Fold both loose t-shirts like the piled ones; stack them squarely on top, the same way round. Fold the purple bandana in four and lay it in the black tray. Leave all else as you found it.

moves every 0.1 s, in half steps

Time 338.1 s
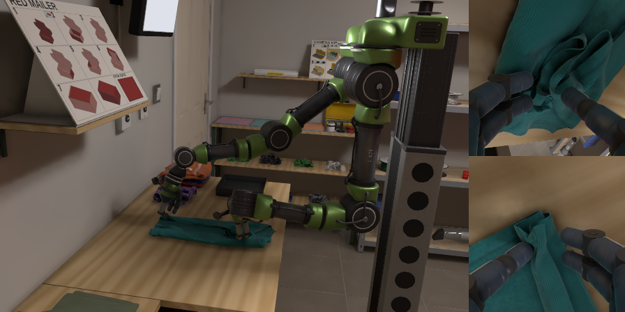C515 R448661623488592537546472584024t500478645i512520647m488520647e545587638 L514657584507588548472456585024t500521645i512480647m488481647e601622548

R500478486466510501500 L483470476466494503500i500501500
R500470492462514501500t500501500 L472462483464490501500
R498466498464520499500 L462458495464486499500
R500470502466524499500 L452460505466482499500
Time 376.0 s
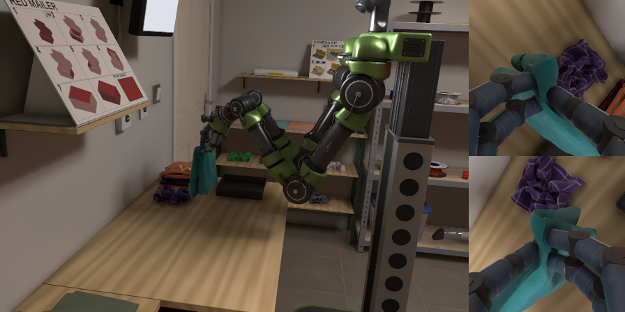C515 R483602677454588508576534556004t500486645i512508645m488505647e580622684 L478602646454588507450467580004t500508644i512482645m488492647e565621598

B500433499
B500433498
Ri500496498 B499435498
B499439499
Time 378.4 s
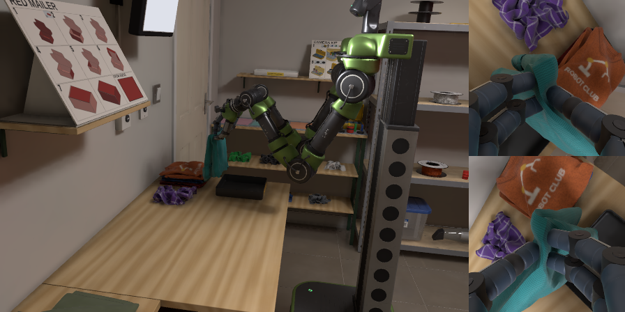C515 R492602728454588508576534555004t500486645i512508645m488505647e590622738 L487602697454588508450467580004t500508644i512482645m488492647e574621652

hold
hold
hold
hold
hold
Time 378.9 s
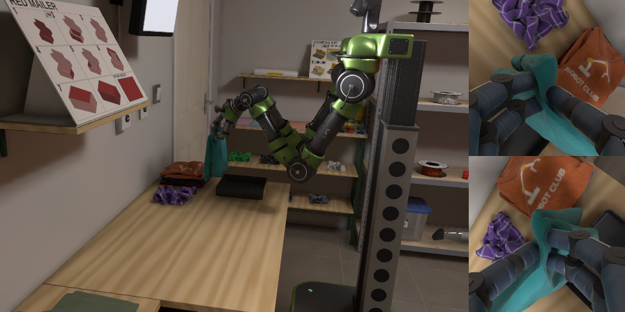C515 R492602728454588508576534555004t500486645i512508645m488505647e590622738 L487602697454588508450467580004t500508644i512482645m488492647e574621652

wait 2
R502492500 L502492500
R502484502 L502484502
R502472504 L502474504498502500500
R502464506500498500500 L502464508
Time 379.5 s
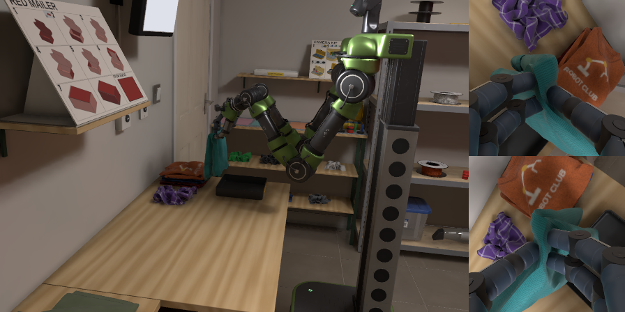C515 R492601728454588508576534555004t500486645i512508645m488505647e589621738 L487600697454588508450467580004t500508644i512482645m488492647e573621653

R500454512 L502456512
R498450518 L500450518498502502500
R489454528 L491454528
R481464534500500502500 L481464536
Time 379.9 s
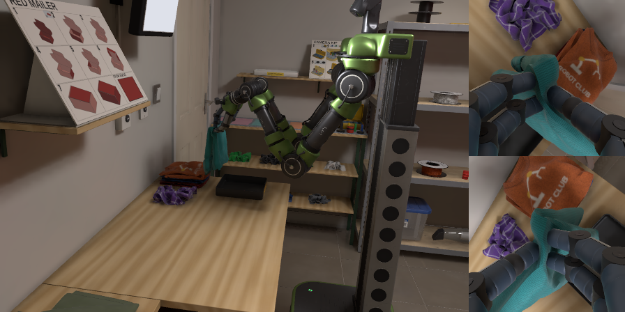C515 R491594730454588508575534556004t500486645i512508645m488505647e583618739 L486594700453588507451468581004t500508644i512482645m488492647e568617656

R471474539 L471476539
R465484541 L465482539500502502500
R459488541500500502500 L461488539
R457490539 L457490537t500489495i500504499m500512495
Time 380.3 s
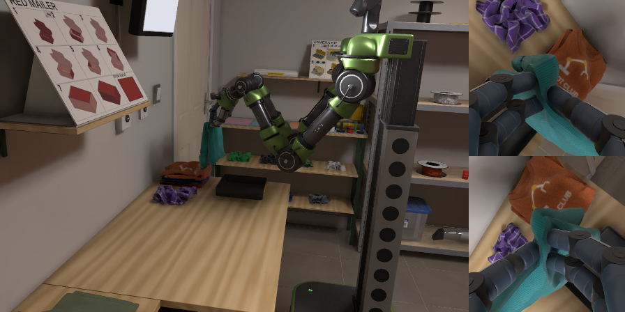C515 R486591737453588508575535556004t500486645i512508645m488505647e578615742 L481591706453588507452468582004t500508644i512482645m488492647e564613661

R455492537 L455492535502500502500t500487494i500506498m500514494
R455494535500500502500 L453494533t500485493i500508498m500516493
R453496533 L453496531t500483491i500509497m500518492
R453496531500500504500 L451496531500500504500t500481490i500511496m500520491
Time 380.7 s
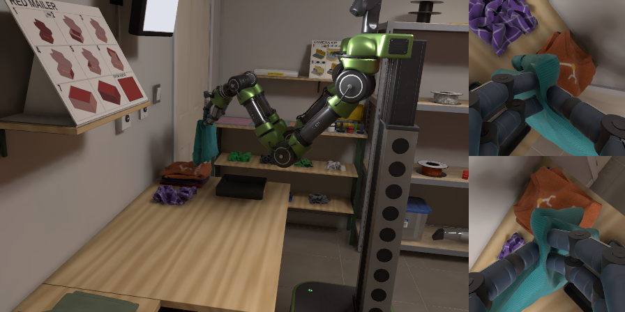C515 R478590742453588507575535556004t500486645i512508645m488505647e574612745 L473590712453588508452467581002t500507644i512484645m488492647e560609664

R451498531 L451498529t500480489i500511496m500520490
R451498531t500511496i500495498m500490496 L451498529
R449500529t500510496i500496498m500491496 L449500527
R449498527t500512495i500494497m500489495 L449500527
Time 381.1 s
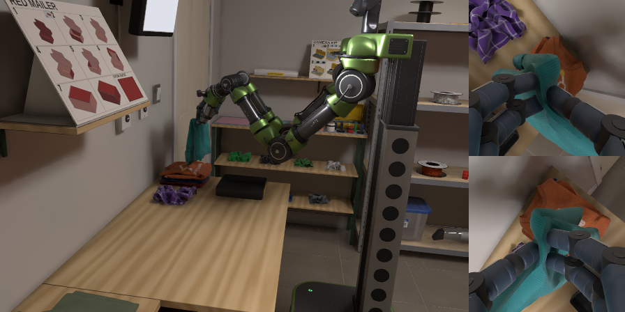C515 R470590747452587507575536556004t500486645i512508645m488505647e570609747 L465590717452587507453467582002t500507644i512484645m488492647e556605666

R449500527t500515494i500493497m500488495 L449500525502500502500
R449498525500500502500t500517492i500491496m500486493 L447498525
R447500525t500515493i500493497m500487494 L447500523
R447500523t500516492i500492496m500486493 L445500521
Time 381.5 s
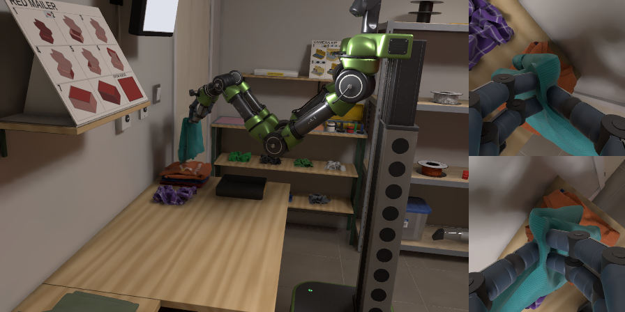C515 R461590751452587507574536556003t500486645i512507645m488505647e566605750 L457590721452587508453467581002t500507644i512484645m488492647e551600668

R445500521502500502500t500518491i500490495m500484492 L445502519500500502500
R445500519t500520490i500489495m500483491 L446500517
R446502517t500521490i500488495m500482491 L446500515
R446502517500500502500 L446502513
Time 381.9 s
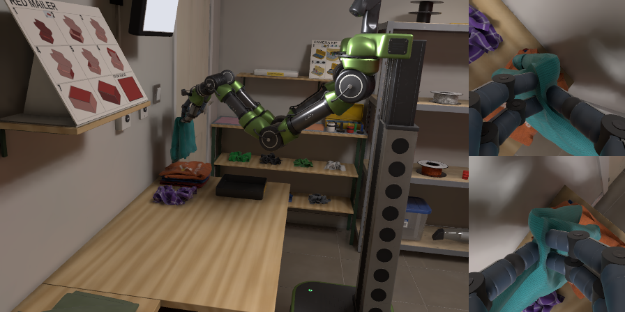C515 R452591755452587508574536556002t500486645i512507644m488505647e561600751 L448591724451587507453467582002t500507644i512484645m488492647e547594670

R446506515 L446506513
R446508513 L446510511
R448514511 L446514511
R448516511 L448516509
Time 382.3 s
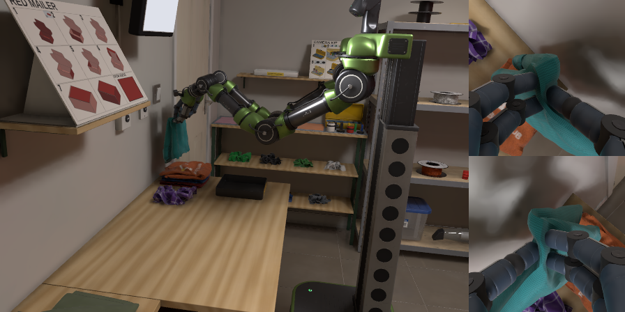C515 R443592757451587507574537556002t500486645i512506645m488505647e557595752 L439592727451587507453467582002t500507644i512484645m488492647e543588671

R452518509 L452518507
R458518507 L458518505
R468514505 L466514503
R478510503 L476512501
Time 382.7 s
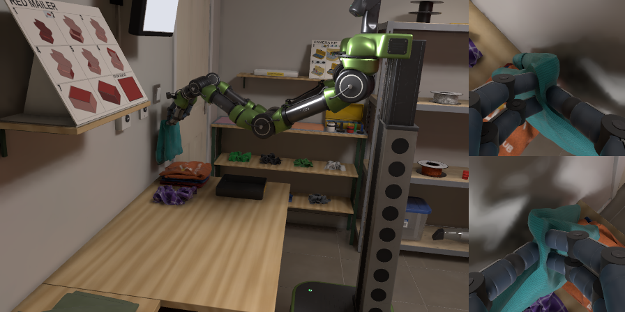C515 R436596758451587507574537556002t500486645i512506645m488505647e554591753 L431595728451587507453467582002t500507644i512484645m488492647e539583672

R488504502 L486504500
Rt500516493i500493497m500486494 L494502498
Rt500510496i500498499m500491496 Lt500485493i500506498m500516493
Lt500491496i500502499m500511495
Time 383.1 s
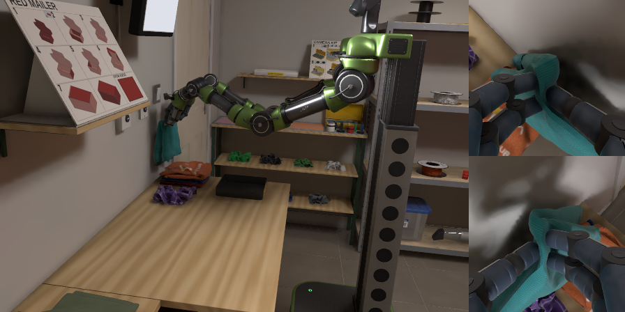C515 R434596759451587507574537556003t500486645i512507645m488505647e553589753 L429596728451587507453466581002t500507644i512484645m488492647e538581672

Rt500510496
Lt500491496
hold
Li500503499
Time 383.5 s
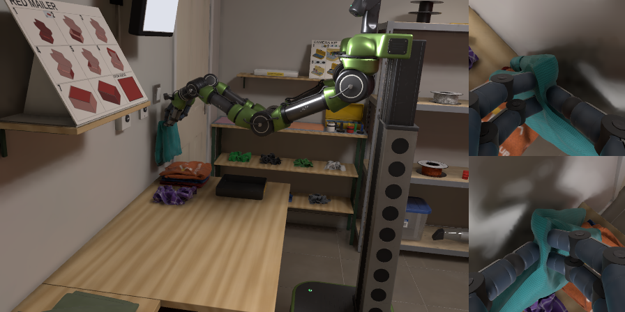C515 R434596759451587507574537556004t500486645i512508645m488505647e553589753 L429596728451587508453466581003t500508645i512483645m488492647e538581672

hold
hold
hold
hold
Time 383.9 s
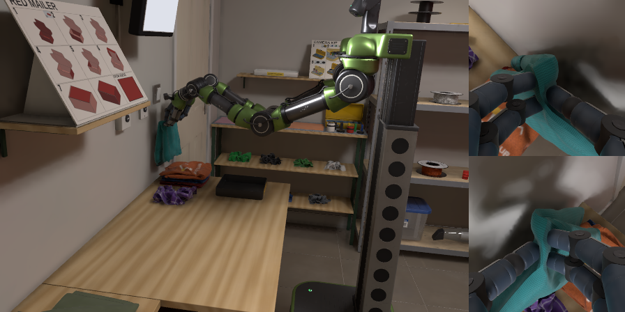C515 R434596759451587507574537556004t500486645i512508645m488505647e553589753 L429596728451587508453466581003t500508645i512483645m488492647e538581672

hold
hold
hold
R498502500 L500502498
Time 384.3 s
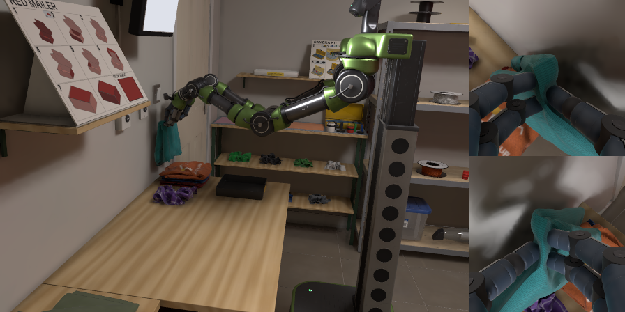C515 R434596759451587507574537556004t500486645i512508645m488505647e553589753 L429596728451587508453466581003t500508645i512483645m488492647e538581672

R494506500 L496506500
R490514500500500502500 L492514500502500502500
R490522500 L490522498502500504500
R494530500502500506500 L494530498502500506500
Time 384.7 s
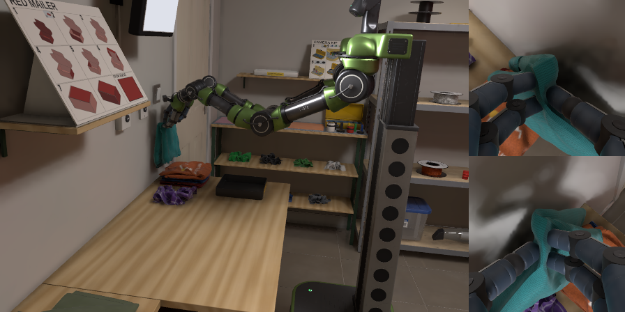C515 R432599759450587507574537556004t500486645i512508645m488505647e553589753 L427599728450586508453465581003t500508645i512483645m488492647e538581671

R502534498502500510500 L504536496500500508500
R518536496504500512500 L518536494500502512500
R530532495504500514500 L530532493500504516500
R538530493504500516500 L538530493502504516500
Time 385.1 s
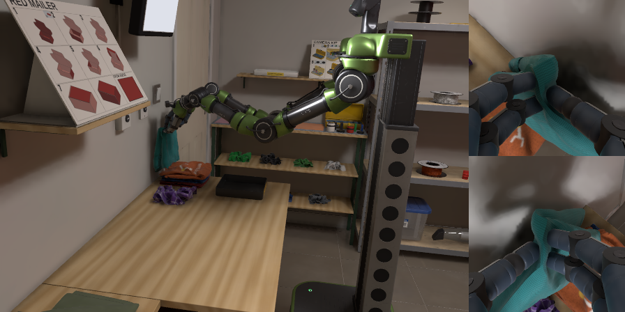C515 R434605759445583509571541557004t500486645i512508645m488505647e557595752 L429605728445583509456462582003t500508645i512483645m488492647e541587670

R540528493502500516500 L540528491502502514500
R542528491502500514500 L542528491502502514500
R542528493502500512500 L542528491500502512500
R542528493502500510500 L542530491500502512500
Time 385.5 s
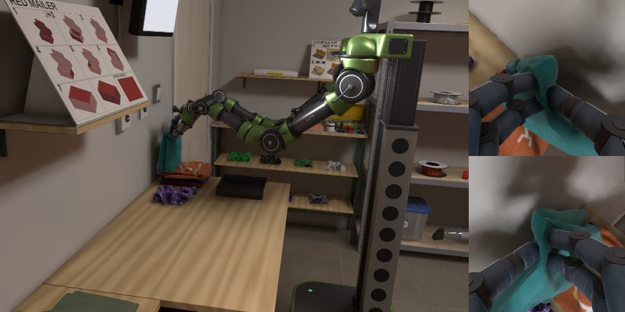C515 R439609758439579509568546557003t500486645i512508645m488505647e565604751 L435609727440579510460459582003t500508645i512483645m488492647e549598668

R542528493502500510500 L542528491500500512500
R542528493502500510500 L542528493502500512500
R542528493502500510500 L540528493502502510500
R540528493502500510500 L540530493500502510500
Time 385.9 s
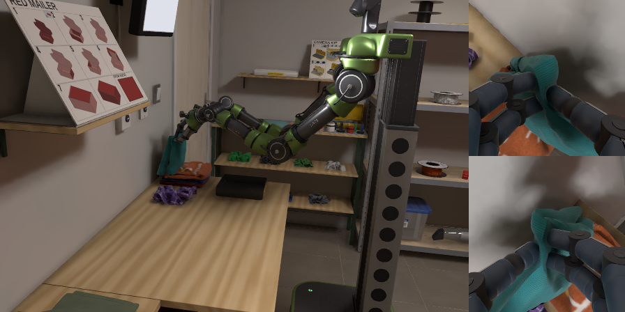C515 R446614757435575510565549558003t500486645i512508645m488505647e573611750 L442614726434575511463456582003t500508645i512483645m488492647e556606665

R538530493502500510500 L538530491500502510500
R538530493502500510500 L540532491500500510500
R538530493502500510500 L538530491500500508500
R538532493502500508500 L538532493500500508500
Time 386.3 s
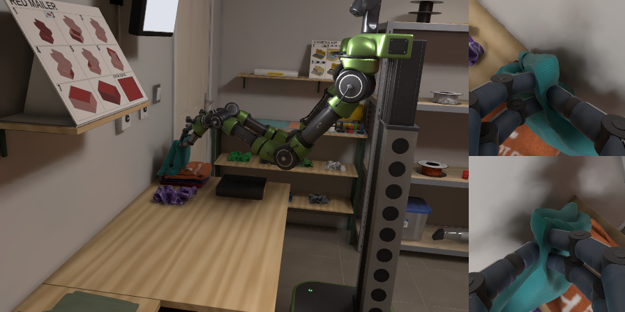C515 R452619756431571511563552558003t500486645i512508645m488505647e581617749 L447619725431571511466455582003t500508645i512483645m488492647e563612662

R538532493502500508500 L538532493500502508500
R538532493502500508500 L538534493502502508500
R538532493502500508500 L538532493502502508500
R538532495502500508500 L536532493500500508500
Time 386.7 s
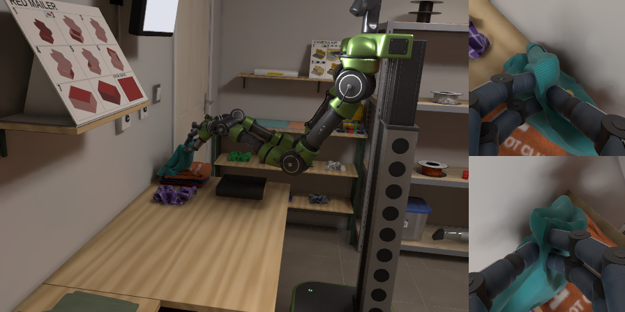C515 R458624755428568511560554559003t500486645i512508645m488505647e589622748 L453624724428568512469453582003t500508645i512483645m488492647e569617660

R536534495502500508500 L536534493500500510500
R536534495502500510500 L536534493500500510500
R534534495502500510500 L536534493500502510500
R534534495502500510500 L534534493500502508500
